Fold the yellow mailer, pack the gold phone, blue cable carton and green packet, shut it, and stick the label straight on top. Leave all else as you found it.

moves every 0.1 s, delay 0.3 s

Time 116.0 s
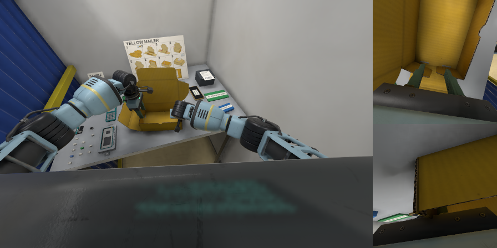C553 R495644375497582557400499497010e561587304 L442630367507600504500504400049e404574297

hold
hold
L498502504
L498502505
L498502505
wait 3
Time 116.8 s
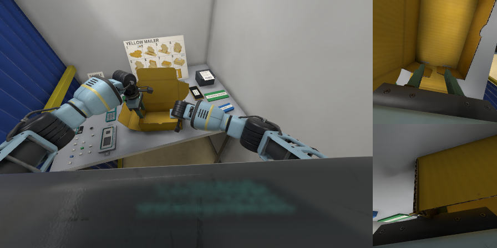C553 R495644374497582557400499497010e561587304 L442630368507600504500504400049e405574297

R499515502
R499509502 L499501503499500500503
R499508502 L499500502
L499499501
R499508502 L499499501
hold
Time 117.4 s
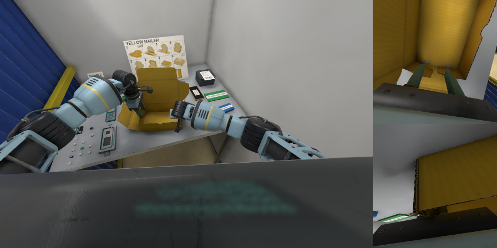C553 R496644373497583556400499497010e562587303 L442630367507600503500503400052e405573296

R499512502
R499516501
R499518501 L500504500
R499521502
R500522501
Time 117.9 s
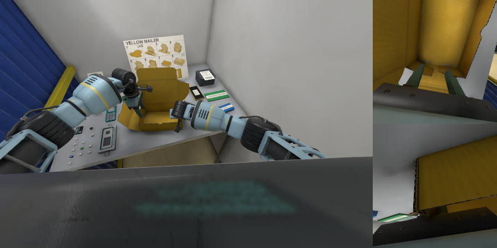C553 R496644374497582557400499497010e562587303 L442629368507600503500503400052e405573297

R500523501
hold
hold
hold
hold
